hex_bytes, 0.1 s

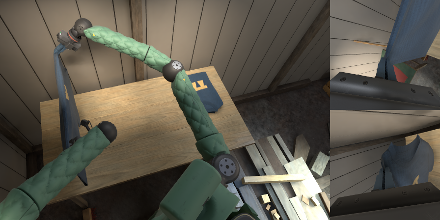R -522 948 931, -76 60 -24, 58 80 18, 4. L -339 947 350, -76 60 -24, 57 80 18, 3. Base. Camera 1430, 5 85 53, 100 -5 0

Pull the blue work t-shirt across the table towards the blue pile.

8048757E97E87F1815FF58098757E87E98067FDFFF800800800
